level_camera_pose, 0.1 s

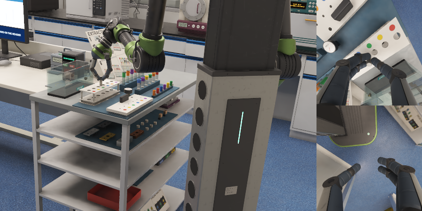R 410 722 1534, 0 100 0, -32 0 95, 39, tips 0 -29 145, 12 28 147, -12 28 147. L -228 466 1663, 0 100 0, -94 0 -35, 4, tips 0 13 146, 12 -5 145, -12 -11 147. Base. Camera 1435, 2 33 94, 100 -7 0
R602680634500600500468500595039t500500500i500500500m500500500 L443616666500600500406500465004t500500500i500500500m500500500 B500500500

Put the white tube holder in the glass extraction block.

R602680634500600500468500595040 L443611666500600500406500465000t500496499m500506497
